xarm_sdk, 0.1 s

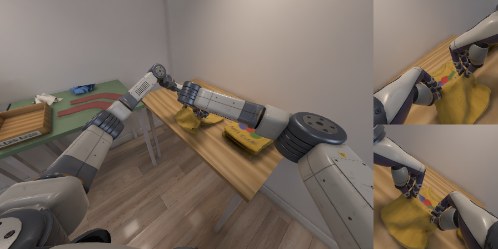R 640 125 91, 21 13 -97, 91 -38 15, 1, tips 15 38 125, 20 54 127, 4 54 126, -13 46 121, -28 49 109. L 703 199 92, -6 -25 -97, -64 75 -16, 0, tips 16 -38 125, 23 -52 126, 5 -53 126, -13 -47 122, -27 -49 109. Base. Head 17 40. Camera 131 25 454, 73 23 -64, 30 -96 0
right.set_servo_cartesian([639.8, 125.4, 91.0, 171.3, -11.3, 68.9])
right.set_gripper_position(11)
right.move_thumb(15.0, 38.0, 125.2)
right.move_index(19.6, 54.3, 126.6)
right.move_middle(4.3, 54.2, 125.6)
right.move_ring(-12.6, 46.3, 120.7)
right.move_little(-27.7, 49.0, 109.1)
left.set_servo_cartesian([702.8, 199.3, 92.0, -170.8, -11.5, -141.5])
left.set_gripper_position(0)
left.move_thumb(15.6, -38.1, 125.1)
left.move_index(22.9, -51.8, 126.0)
left.move_middle(4.5, -52.8, 125.9)
left.move_ring(-12.7, -47.2, 121.7)
left.move_little(-27.2, -49.2, 109.2)
base.move(0.0, 0.0, 0.0)
head.move(17.2, 40.2)

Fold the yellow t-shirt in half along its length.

right.set_servo_cartesian([629.9, 134.5, 100.0, 169.5, -10.7, 69.3])
right.set_gripper_position(0)
right.move_thumb(17.5, 62.7, 115.4)
right.move_index(19.5, 38.4, 120.5)
right.move_middle(4.8, 47.4, 122.3)
right.move_ring(-11.9, 45.5, 120.3)
right.move_little(-27.6, 49.7, 109.0)
left.set_servo_cartesian([693.2, 207.3, 101.1, -168.7, -11.8, -141.9])
left.move_thumb(17.2, -62.5, 115.3)
left.move_index(19.5, -38.6, 120.9)
left.move_middle(4.8, -45.6, 122.5)
left.move_ring(-12.5, -47.9, 121.1)
left.move_little(-27.5, -49.4, 109.2)
head.move(17.1, 40.1)
